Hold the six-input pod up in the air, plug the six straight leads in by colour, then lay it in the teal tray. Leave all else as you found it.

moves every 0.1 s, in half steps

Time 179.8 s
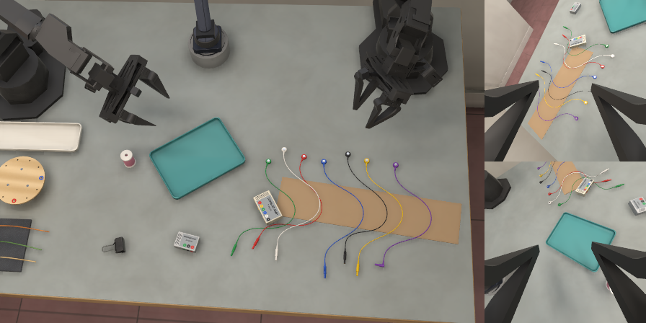C563 R425845454558581488458517411066 L532829437453574451466536587066

R504486499497500497500 L500492498498500500500
R507488496496496499500
R513490495492492500500
R525490490487482505500
R534490486479472509500
R547490479468458513500
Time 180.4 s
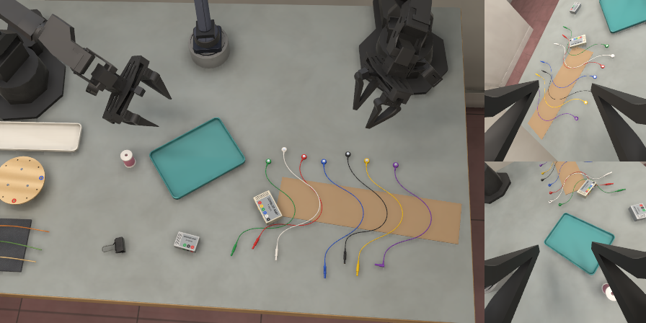C563 R426845453557582488465511407066 L532829437453574451466536587066

R558490473459444517500
R568494466447430522500
R579500460441418527500
R586506454434408533500
R594510451429402538490
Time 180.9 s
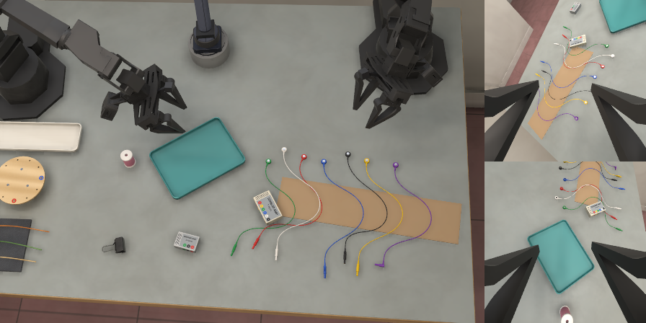C563 R438846446549586485513475404066 L532829437453574451466536587066

R597512450425400541500
R599514449426398543500
R598516452426400547500
R594516453429402549500
R589516458429406550500
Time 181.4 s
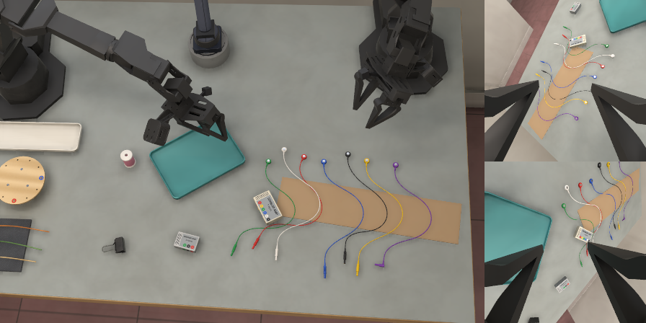C563 R454850437538589472573453449056 L532829437453574451466536587066

R586516461432410552500
R577516467437418551500
R567514471445428547500
R558518473454442541500
R551526470460454533500
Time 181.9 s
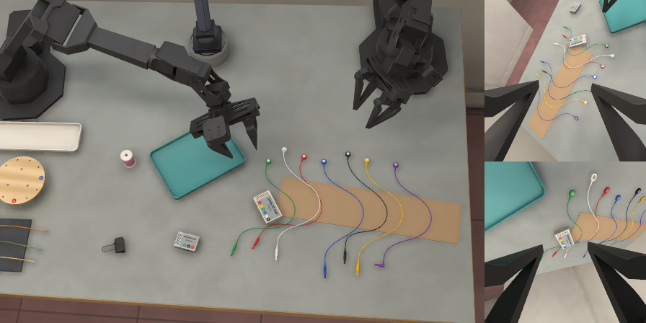C563 R469857430527584453596482522056 L532829437453574451466536587066

R544536466469466525500
R536542459477476517500
R526538459484484510500
R517528466
R512512473
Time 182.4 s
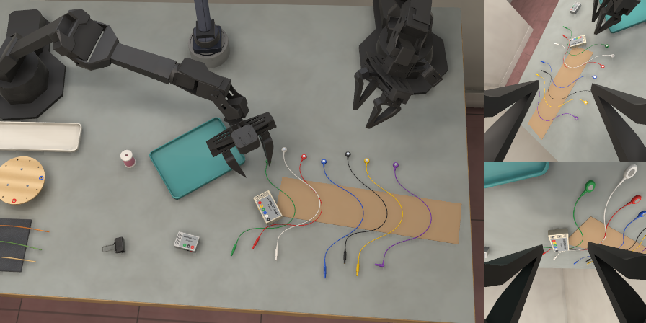C563 R475868424523581446592500539056 L532829437453574451466536587066

hold
hold
hold
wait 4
R507484484
R507490474493500497500
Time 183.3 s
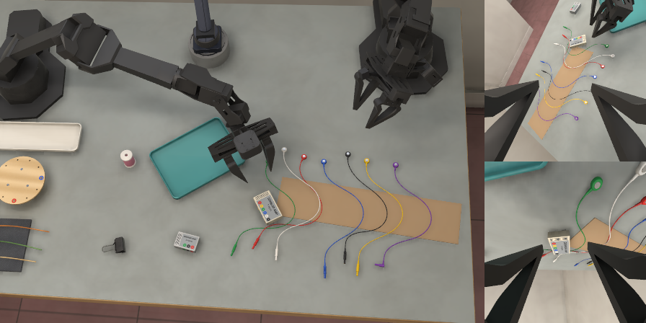C563 R475870423523581446592500540056 L532829437453574451466536587066

R507500459491500498500
R508510451490500500500
R508516451
R507518459491500498500
R508516470
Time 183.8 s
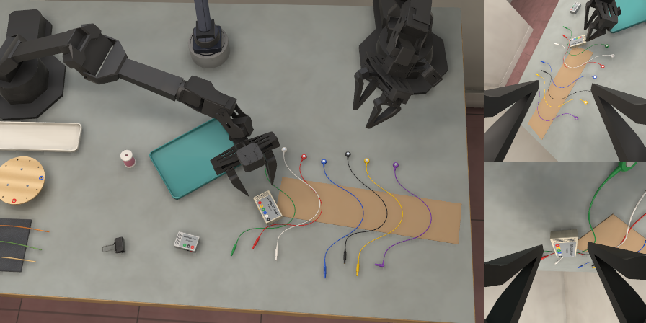C563 R476876416521579443592504539056 L532829437453574451466536587066

R507512478495502495500
R507506484496502493500
R507498486496502493460
R508490488497500495460
R504490491497500497460
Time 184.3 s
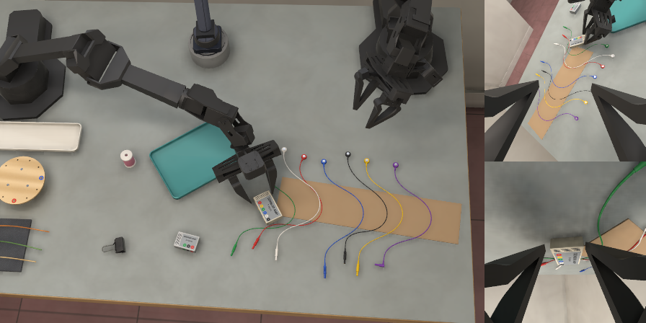C563 R476880414522579442592503539046 L532829437453574451466536587066

R505486493497500497460
R505482493497500497490
R505482493497500497490
R505482493499500496490
hold
hold
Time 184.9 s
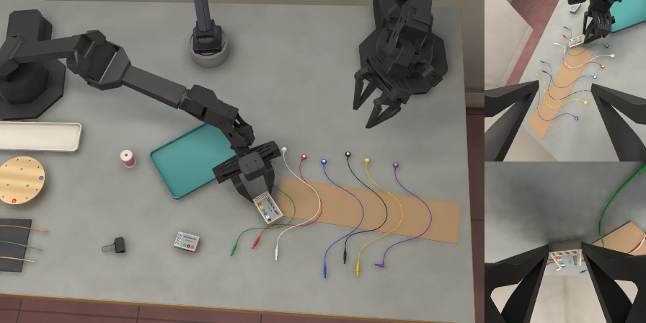C563 R476881414522579442592503539039 L532829437453574451466536587066

hold
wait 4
R510428492494500491500 L498492492495502497460
R514378491491498486500 L498494484492506493460
R512342491 L498498474489512486460
R511314494 L500502461487520476462
